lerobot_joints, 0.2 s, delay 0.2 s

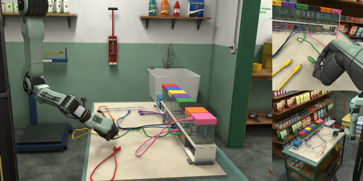R joints 67 -12 104 43 -68 -28, 376 -253 52, 33 34 -88, 78 -62 5, 0, tips 24 48 128, 25 65 131, 8 54 75, -13 52 67. Torso joints 821. Base. Camera 31 -1440 595, 37 90 -24, 93 -37 2
{"j1.pos": 66.9, "j2.pos": -12.4, "j3.pos": 103.5, "j4.pos": 43.0, "j5.pos": -68.1, "j6.pos": -27.6, "grip.pos": 0, "thumb_x.pos": 23.5, "thumb_y.pos": 47.9, "thumb_z.pos": 127.9, "index_x.pos": 24.8, "index_y.pos": 64.9, "index_z.pos": 131.1, "middle_x.pos": 8.0, "middle_y.pos": 54.4, "middle_z.pos": 75.0, "ring_x.pos": -13.4, "ring_y.pos": 51.7, "ring_z.pos": 67.1, "t1.pos": 820.5, "forward.pos": 0.0, "left.pos": 0.0, "turn_left.pos": 0.0}

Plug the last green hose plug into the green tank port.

{"j1.pos": 57.1, "j2.pos": -7.4, "j3.pos": 106.5, "j4.pos": 32.3, "j5.pos": -72.7, "j6.pos": -8.7, "grip.pos": 0, "thumb_x.pos": 25.5, "thumb_y.pos": 63.9, "thumb_z.pos": 118.9, "index_x.pos": 28.8, "index_y.pos": 47.9, "index_z.pos": 120.1, "middle_x.pos": 8.0, "middle_y.pos": 54.4, "middle_z.pos": 75.2, "ring_x.pos": -13.5, "ring_y.pos": 51.7, "ring_z.pos": 67.2, "t1.pos": 820.6, "forward.pos": -0.2, "left.pos": 0.0, "turn_left.pos": 0.0}
